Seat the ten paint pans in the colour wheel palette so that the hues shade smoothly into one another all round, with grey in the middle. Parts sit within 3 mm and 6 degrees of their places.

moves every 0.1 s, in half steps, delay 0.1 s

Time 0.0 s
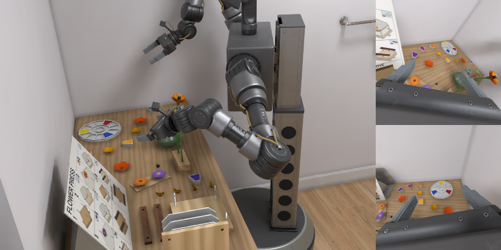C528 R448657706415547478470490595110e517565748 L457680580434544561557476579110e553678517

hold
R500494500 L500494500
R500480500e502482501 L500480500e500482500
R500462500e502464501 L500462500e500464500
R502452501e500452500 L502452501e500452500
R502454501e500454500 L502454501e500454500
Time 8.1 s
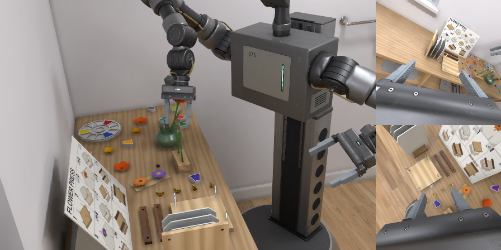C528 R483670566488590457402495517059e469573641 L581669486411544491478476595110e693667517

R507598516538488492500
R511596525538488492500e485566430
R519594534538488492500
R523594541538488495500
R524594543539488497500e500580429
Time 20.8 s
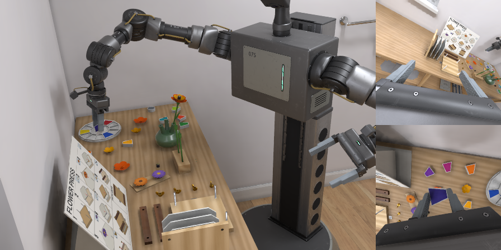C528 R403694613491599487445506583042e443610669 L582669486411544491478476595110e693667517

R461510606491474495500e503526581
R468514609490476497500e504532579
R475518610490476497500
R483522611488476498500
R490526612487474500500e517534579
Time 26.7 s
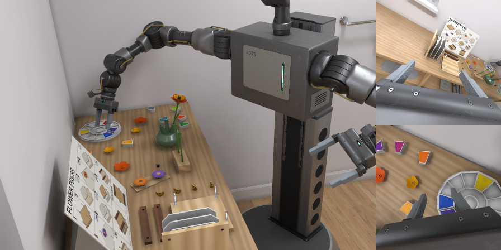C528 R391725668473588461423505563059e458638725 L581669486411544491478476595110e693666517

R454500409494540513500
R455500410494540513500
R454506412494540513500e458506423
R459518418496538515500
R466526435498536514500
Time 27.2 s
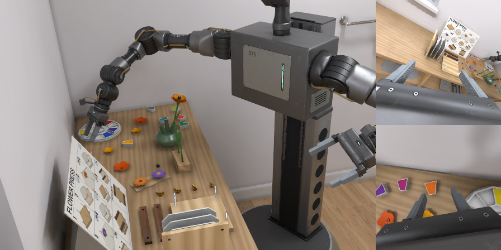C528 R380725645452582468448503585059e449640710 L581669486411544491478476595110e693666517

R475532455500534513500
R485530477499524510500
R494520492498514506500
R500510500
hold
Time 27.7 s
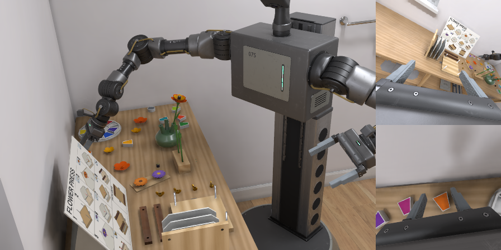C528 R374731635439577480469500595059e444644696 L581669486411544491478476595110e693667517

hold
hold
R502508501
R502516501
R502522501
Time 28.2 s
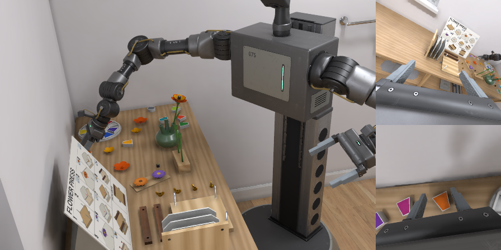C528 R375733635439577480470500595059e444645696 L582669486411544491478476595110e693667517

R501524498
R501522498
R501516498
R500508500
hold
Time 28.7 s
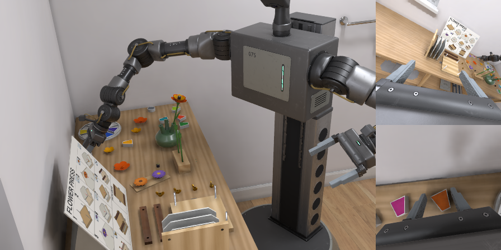C528 R375738635439577480470500595059e444648694 L581669486411544491478476595110e693667517

hold
R500500500500500500474
hold
hold
hold
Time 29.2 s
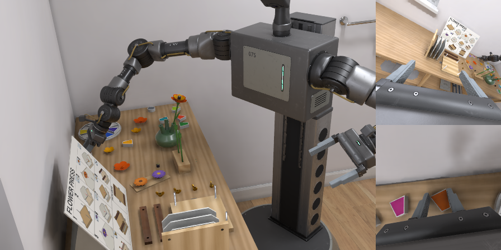C528 R375738635439577480470500595043e444648694 L582669486411544491478476595110e693667517

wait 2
R500484500
R497466500500504500500
R495444506499512502500
R496434515499522502500
R496442533500532503500
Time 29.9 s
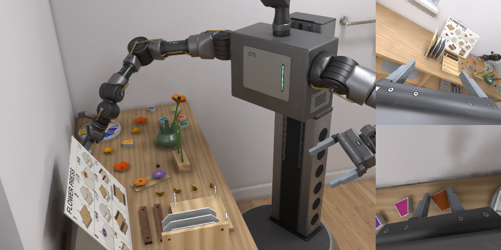C528 R374732636438576482473501596042e444645695 L581669486411544491478476595110e693667517

R494460550500538503500
R492480566500540503500
R491492576499540502500e502490507
R491500582500540503500e502494504
R490500583500540503500
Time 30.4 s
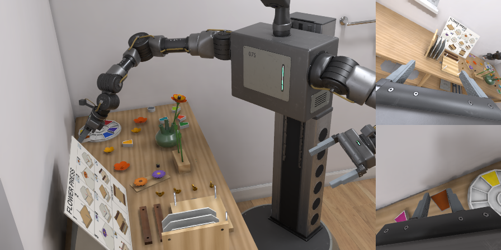C528 R373723646434575498499501600042e445642698 L582669486411544491478476595110e693667517

R491500582500540503500
R491498582500540503500
R494500581502540501500
R494500581502540501500
R493498580503540503500
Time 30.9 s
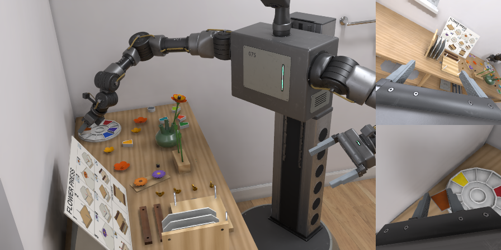C528 R371723668436574522535502594042e445642699 L581669486411544491478476595110e693667517

R494498581502540504500
R494498581502540504500
R497500581502540501500
R496500580502538501500
R496500580503540503500
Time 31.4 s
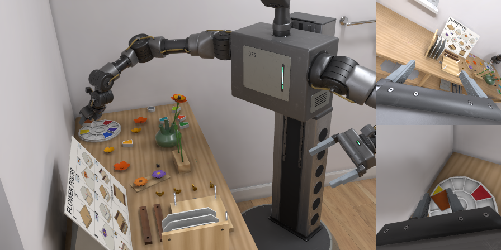C528 R369723688446572543564502577042e445644697 L582669486411544491478476595110e693667517

R497506576503538503500
R498514571503538503500
R499522560502538501500
R501528543502534501500
R502526523502524501500
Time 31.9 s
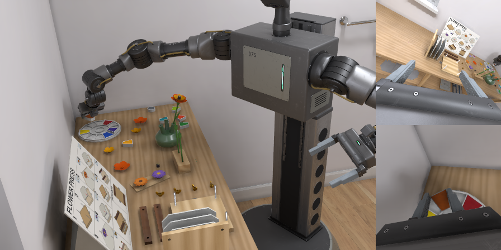C528 R368726706462571560586502552042e443649690 L582669486411544491478476595110e693667517

R502518507502512501500
hold
hold
hold
hold
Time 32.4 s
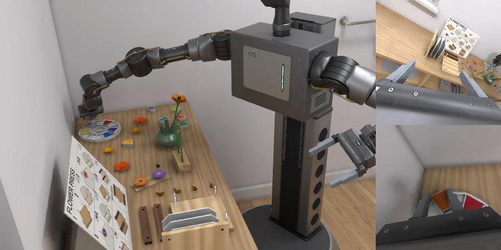C528 R369730709469570564591503542042e442653682 L582669486411544491478476595110e693667517

hold
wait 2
R500508497502500501500
R501516496503500503500
R501520496
R500516497
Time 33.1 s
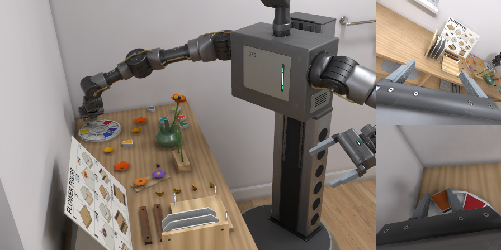C528 R369732709468569565591503542042e442655681 L582669486411544491478476595110e693667517

R498514499
R501510498
R503506497498500499500
R504504495497500497500
R503506497492500494500
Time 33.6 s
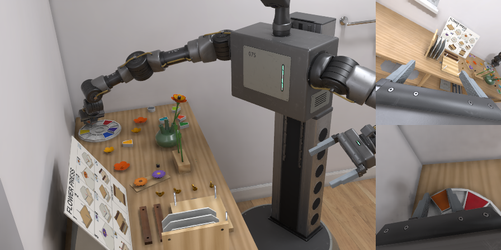C528 R369734708468569565591503542042e442657679 L581669486411544491478476595110e693667517

R501506498488500493500
R499508502486500491500
R499508502489500491500
hold
hold
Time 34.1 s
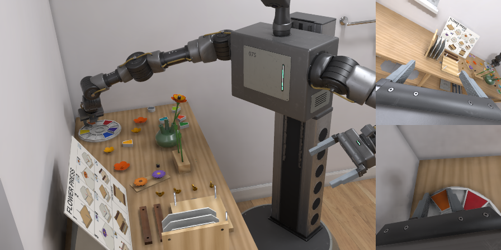C528 R369736708473577558591500542042e442657678 L582669486411544491478476595110e693667517

hold
hold
R500500500
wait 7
R500500500500500500517
hold
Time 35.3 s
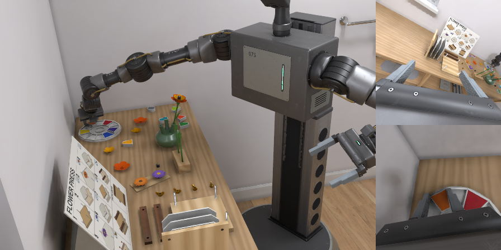C528 R369736708473576559591500542042e442658677 L582669486411544491478476595110e693667517

hold
hold
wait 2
R500484500
R500468500
R508448494497504497500
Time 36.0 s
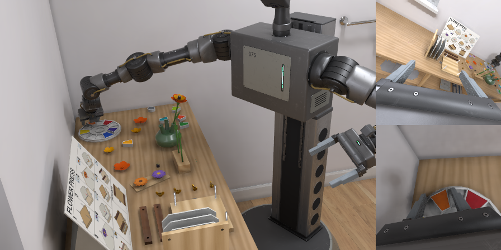C528 R369735708473576559591500542059e442657677 L581669486411544491478476595110e693667517

R521440481494506495500
R541448461492510494500
R558468444491510492500
R568486429491510492500e495458503
R572496427492510491500e493444486
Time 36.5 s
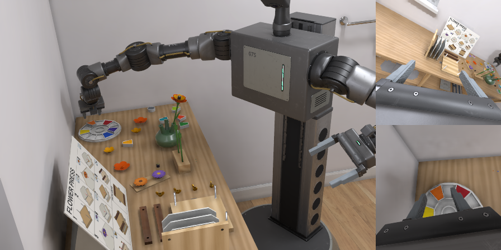C528 R374724703478579557593499538059e442647685 L582669486411544491478476595110e693667517

R580500426491512489500e492440478 Le502500501
R584502425491514489500e494446479
R584502425491514489500e497454476
R584502422491512489500e498460475
R583504420489512488500e498470472
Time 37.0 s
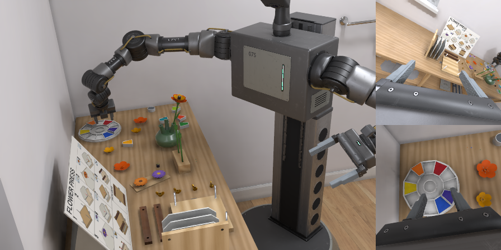C528 R394723683489585551596495529059e440634681 L582669486411544491478476595110e693666517

R584504419488512490500e498480475
R581510419489512491500e499478470
R578520422489512491500e499486467
R564532436489512491500
R550538450489510491500
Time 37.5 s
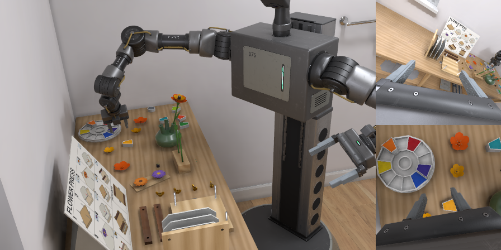C528 R414725664499590544598491520059e440629675 L582669486411544491478476595110e693667517

R530536470492508494500
R513524488494504498500
R505512497
hold
R500502500
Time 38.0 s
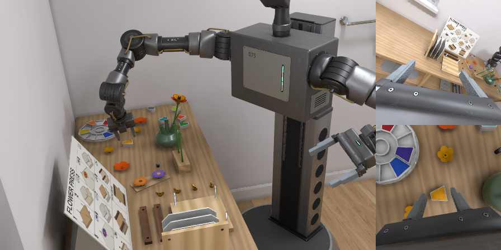C528 R421732657505592539598488515059e440632673 L581669486411544491478476595110e693667517

hold
hold
R501506498
R500514497
R500522497
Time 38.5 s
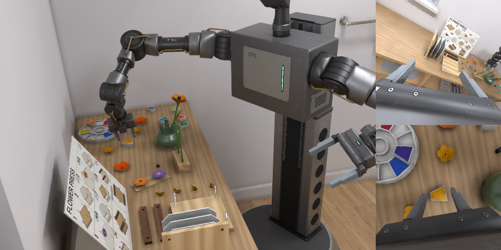C528 R421732657505592539598488516059e440632673 L581669486411544491478476595110e693667517

R498526499
R500522500
R500516500
hold
hold
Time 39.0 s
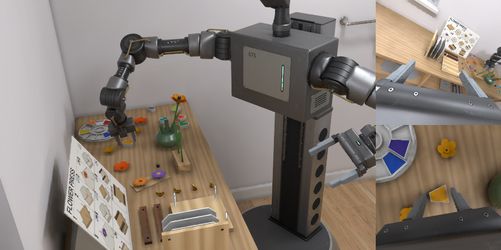C528 R421738657505592539598488516059e439636671 L581669486411544491478476595110e693667517

hold
R500500500500500500474
hold
hold
hold
hold
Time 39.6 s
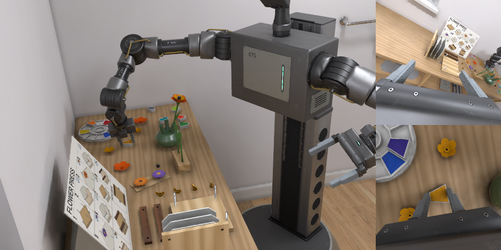C528 R421738657505592539598488516043e439636671 L582669486411544491478476595110e693667517

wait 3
R502486501
R500468503500498500500
R496446505500488500500
R493434505500478500500
R487442510501468498500
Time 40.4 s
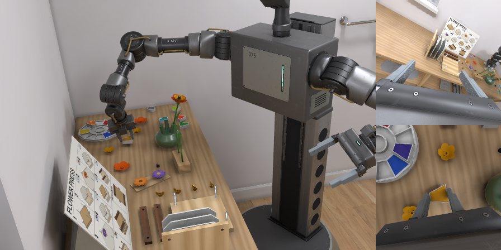C528 R421734657504592539598488517042e440633673 L581669486411544491478476595110e693667517

R479462516501462498500e504466517
R471482522501460498500
R467494524501458498500
R465500526501458498500
R465500526501458498500
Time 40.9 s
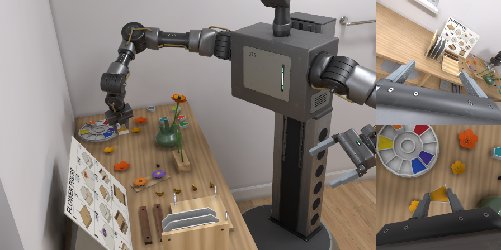C528 R415724661493592539587487547042e441625679 L582669486411544491478476595110e693666517

R465498526501460498500
R467498524500460500500
R467500524500460500500
R467500524500458500500e508508543
R465500526503458500500e510514547
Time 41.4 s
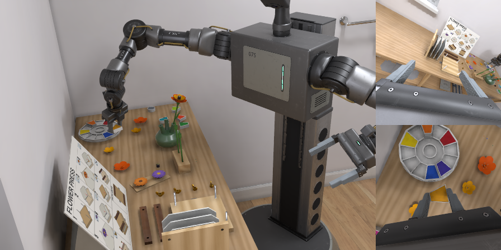C528 R407724667481592535566485574042e442625686 L582669486411544491478476595110e693667517

R467500524503458500500e512520552
R467500524503458500500e513516550
R467500524500460500500e514516551
R465498523500460500500e516522553
R467500524502460501500e519528555
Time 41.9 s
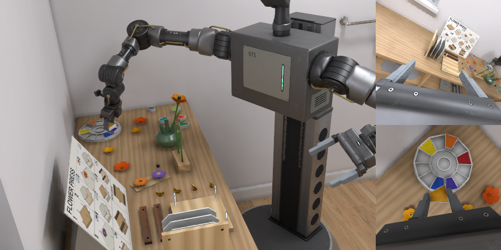C528 R398724673471592528536484592042e445629698 L581669486411544491478476595110e693666517

R468500523502458501500
R468500523502458501500
R466498521502458501500e518514544
R468498523503460500500e519516540
R468500523501460498500e522512536
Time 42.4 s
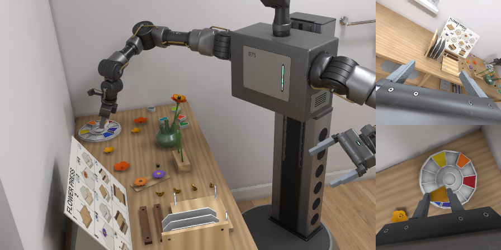C528 R390724679463591517502482598042e449633710 L582669486411544491478476595110e693666517

R468500523500458500500e519504534
R468500523502458501500
R468498523502458501500
R469498521502458501500
R471498522502458501500
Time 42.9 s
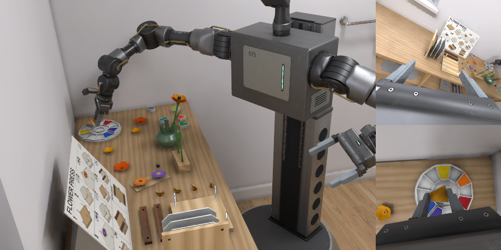C528 R382724684459591505468481593042e453635717 L582669486411544491478476595110e693666517

R471500522502460501500
R471500522502460501500
R471500522502460501500
R471500522502458501500
R471500522500458503500
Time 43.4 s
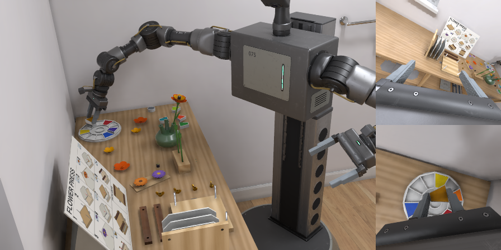C528 R375724690459591492439479576042e455636719 L582669486411544491478476595110e693666517

R469500521500458503500
R472506521500460503500
R473512519502460501500
R480524517502462501500
R484528510502464501500e478534461
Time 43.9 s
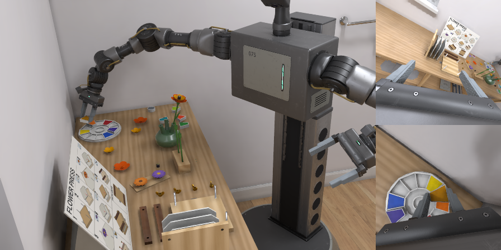C528 R368725695463590478416478550042e452638715 L582669486411544491478476595110e693666517

R493526505502476501500
R499518502500488500500
R502508501
hold
hold
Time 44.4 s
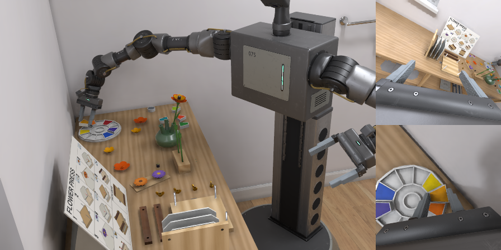C528 R366730696467590472409477534042e449643709 L581669486411544491478476595110e693666517

hold
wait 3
R500508503
R500516503498500499500
R500520503
R499516502
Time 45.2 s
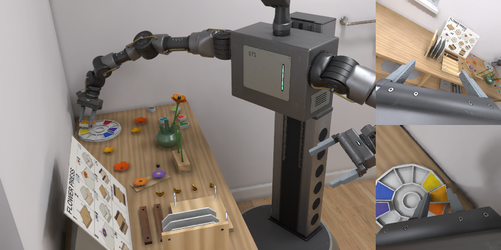C528 R366731697467590472409478534042e449644708 L582669486411544491478476595110e693666517

R502512501
R503508500
R504506498498500499500
R504504498498500496500
R503504500498500490500
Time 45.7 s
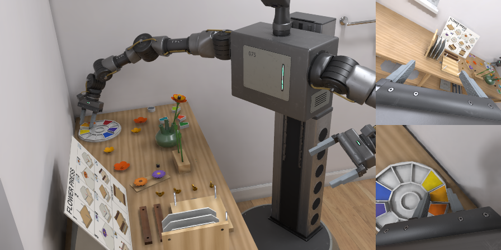C528 R366735697468590472409479534042e449646708 L582669486411544491478476595110e693666517

R502506501496500486500
R500506500494500485500
R498506499495500488500
R498504499498500493500
hold
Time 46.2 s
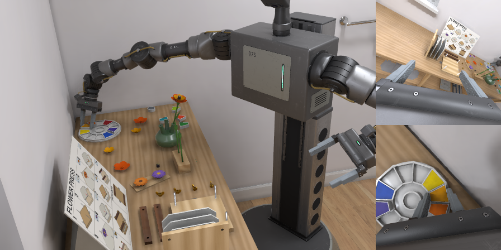C528 R367736697477592468407489535042e446653697 L581669486411544491478476595110e693666517

hold
hold
hold
R500502500500500500517
hold
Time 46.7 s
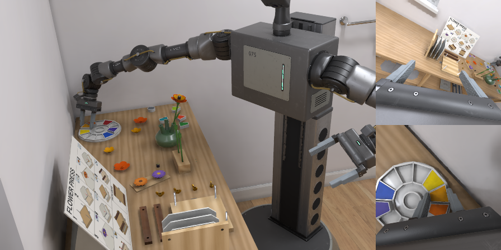C528 R367736697478592468407490535042e446655695 L582669486411544491478476595110e693666517

hold
hold
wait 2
R500480500 L487496494498500496460
R500458500 L469490487498502490460
R501430496 L442480475495506481460
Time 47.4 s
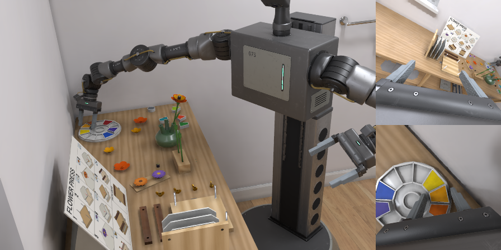C528 R367735696478592468407490535059e445654696 L581668486411545491478476595110e692665516

R506412490 L423472464493508474462
R517400480e510416545 L408466457493508468500
R531400469e524424559 L404464456491508467500
R543398458 L403462457490508465500
R548398452 L404462459490508465500
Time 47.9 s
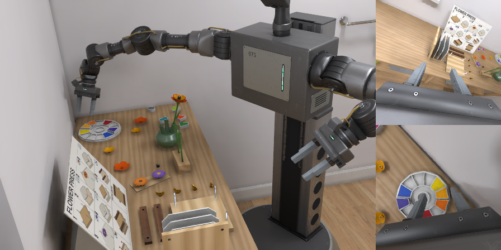C528 R369715693478592468407490535059e448635706 L562662477422562493480485597059e676633493

R549398447 L405462457489508467500e358366461
R551398446 L411464459489508470500
R551398446 L430474468491506477500
R551398446 L456480478494504485500
R552396444 L481490489
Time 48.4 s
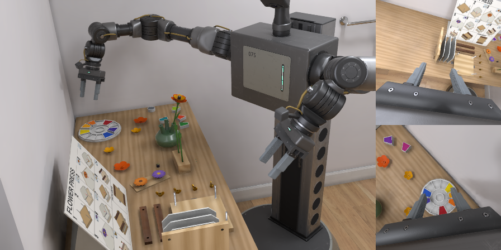C528 R381690681478592468407490535059e456626720 L541654468441580492485498599059e643602484

R552396444e510460503
R550396443e511440496 L501500498500500500500
R552398444e514424493
R551406446e516422490
R551416449e516426487
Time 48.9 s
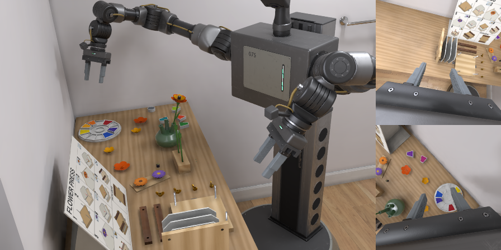C528 R394665668478592468407490535059e459615721 L538652466443582492486500599059e638599484

R551442449e514454493
R549470447e505476494
R549492447 L500500500
R547498448
R549500447
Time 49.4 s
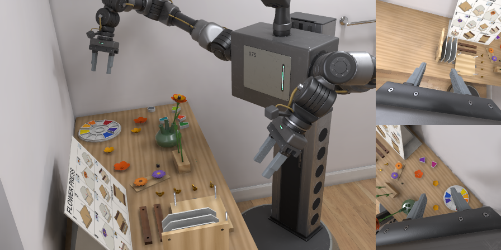C528 R406653655478592468407490535059e461605719 L538652466443582492486500599059e639599484

R551500446
R551500446
R551498446
R549500447
R549500447
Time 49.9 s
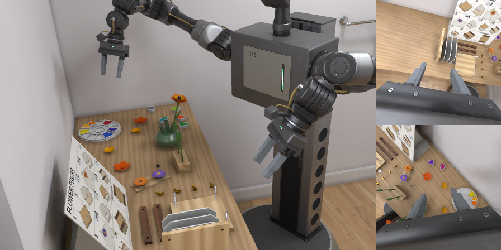C528 R418653642478592468407490535059e460602716 L538652466443582492486500599059e639599484

R549500447
R551500449e499472473
R549500447
R549498447
R549498447
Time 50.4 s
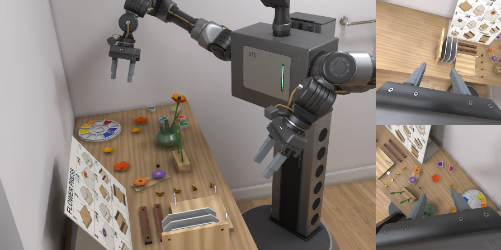C528 R430653629478592468407490535059e459597710 L538652466443582492486500599059e639599484

R551500449
R551500449
R549500447e499466455
R549500447e501464452
R549500447
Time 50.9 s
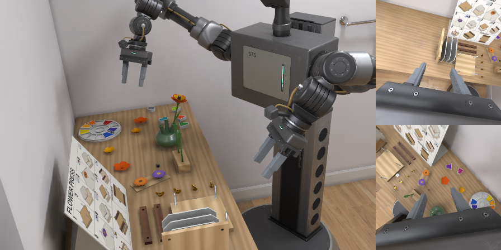C528 R441653618478592468407490535059e458589700 L538652466443582492486500599059e639599484

R551500449
R549498447
R549500447
R549500447
R549500447e513468438
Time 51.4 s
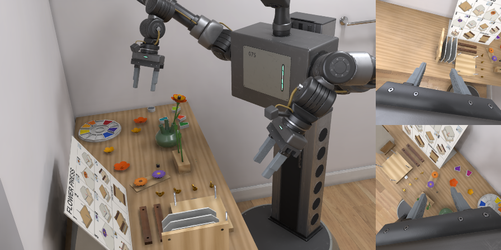C528 R455653603478592468407490535059e459582685 L538652466443582492486500599059e639599484

R549500447
R551500449
R551500449
R549498447
R549500447
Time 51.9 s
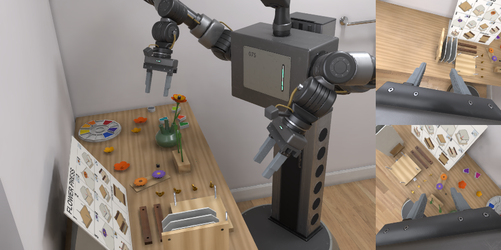C528 R467653591478592468407490535059e462575669 L538652466443582492486500599059e639599484

R549500447e524478434
R548500449e528478435
R546498452
R543500458
R533500467
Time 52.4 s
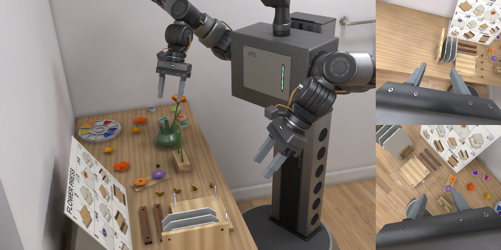C528 R479653578478592468407490535059e468570653 L538652466443582492486500599059e639599484

R521500478
hold
hold
hold
R500500500
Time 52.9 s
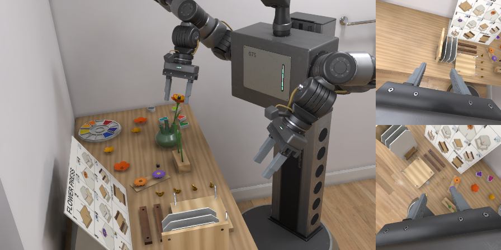C528 R484653573478592468407490535059e471569647 L538652466443582492486500599059e639599484

hold
B500500499
B500500495
B500500489
B500500483
